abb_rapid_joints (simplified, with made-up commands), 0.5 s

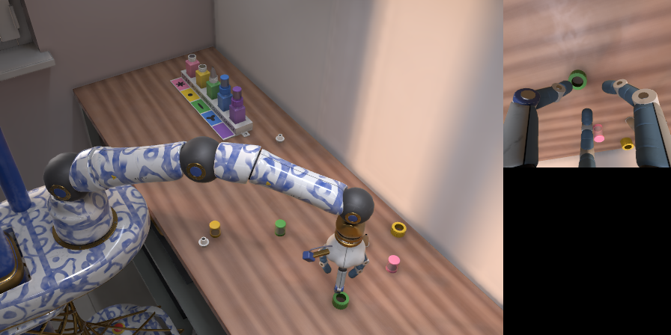R joints 41 65 -9 40 10 75 -93, 519 -448 85, 1 2 -100, 70 71 2, 49, tips 0 -32 147, 28 16 147, -28 16 147. Torso joints 576. Base. Camera -41 -942 1110, 39 62 -69, 85 -53 1
MoveAbsJ [41.4,65.0,-9.4,40.5,9.7,75.4,-93.4], v10, fine, tool0;
g_MoveTo 48.8;
Set_thumb [0.0,-32.1,146.5];
Set_index [28.2,16.5,146.8];
Set_middle [-28.1,16.2,146.8];
Set_torso [575.9];
Set_base [0.0,0.0,0.0];

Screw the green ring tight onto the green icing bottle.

MoveAbsJ [41.4,65.2,-9.4,40.2,9.7,75.6,-93.4], v40, fine, tool0;
g_MoveTo 48.9;
Set_thumb [0.0,-32.2,146.5];
Set_index [28.3,16.5,146.8];
Set_middle [-28.3,16.2,146.8];
Set_base [-0.2,-21.1,0.0];
